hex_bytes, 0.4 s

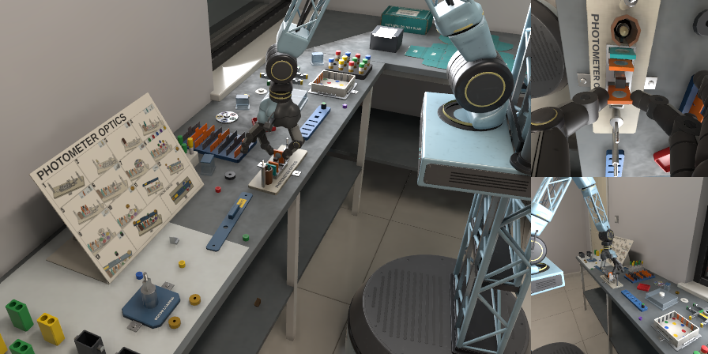R 27 814 1290, -2 100 7, -91 -5 41, 24, tips 0 -25 175, 30 95 176, 0 23 177, -30 95 176. Base. Camera 888, -1 58 82, 100 1 0

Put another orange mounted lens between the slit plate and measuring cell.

8188027FF7CD7397E9EF9800800800800800800800800800800800800800800800
